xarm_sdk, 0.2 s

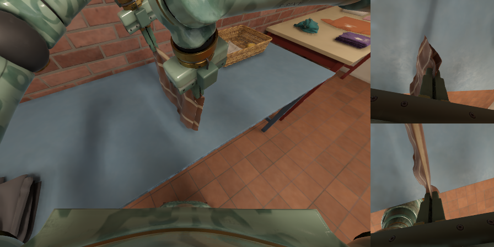R 412 -33 276, 28 -14 -95, 51 -82 27, 3. L 654 116 276, 7 -27 -96, 50 -82 27, 3. Base. Head 0 56. Camera 164 0 497, 56 0 -83, 0 -100 0
right.set_servo_cartesian([412.1, -33.2, 275.7, 164.0, -9.0, 34.7])
right.set_gripper_position(22)
left.set_servo_cartesian([654.2, 115.7, 276.3, 164.3, 4.5, 30.0])
left.set_gripper_position(21)
base.move(0.0, 0.0, 0.0)
head.move(0.1, 56.0)

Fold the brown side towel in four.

right.set_servo_cartesian([422.6, -51.7, 262.3, 158.4, -8.5, 35.5])
right.set_gripper_position(32)
left.set_servo_cartesian([665.4, 97.4, 263.5, 159.1, 4.0, 29.6])
left.set_gripper_position(0)
base.move(0.1, 0.0, 0.0)
